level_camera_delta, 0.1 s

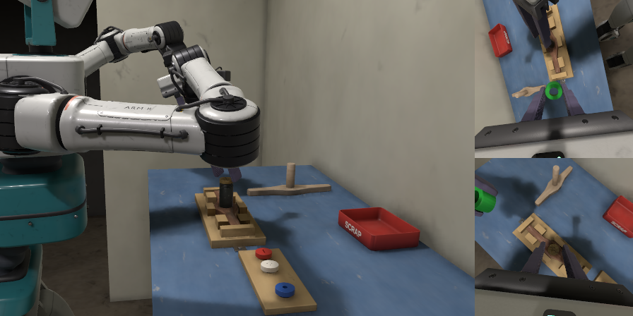R -18 263 976, 28 92 29, 72 0 -69, 45. L -76 204 1131, 37 92 -12, -93 36 -9, 41. Base. Camera 375, 1 23 97, 100 -2 0

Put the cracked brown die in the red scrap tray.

R499505501500500500500 L500500500500500500490 B500500500
